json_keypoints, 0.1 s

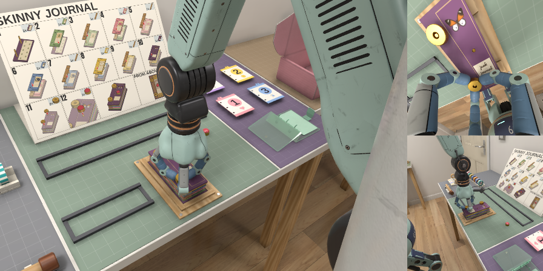R 359 -9 45, 0 0 -100, -87 -49 0, 19, tips 0 -18 132, 15 8 132, -15 8 132. Base. Camera -40 278 582, 59 -50 -64, -59 -80 7
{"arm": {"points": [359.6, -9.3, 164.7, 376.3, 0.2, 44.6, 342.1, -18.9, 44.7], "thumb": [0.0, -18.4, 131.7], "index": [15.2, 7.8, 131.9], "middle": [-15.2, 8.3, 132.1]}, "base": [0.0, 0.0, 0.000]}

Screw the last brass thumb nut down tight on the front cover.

{"arm": {"points": [359.9, -8.6, 164.7, 370.9, -7.1, 44.6, 347.4, -11.8, 44.7], "thumb": [0.0, -17.3, 130.9], "index": [14.2, 7.8, 131.9], "middle": [-14.2, 7.3, 132.1]}, "base": [-0.2, -0.2, 0.000]}
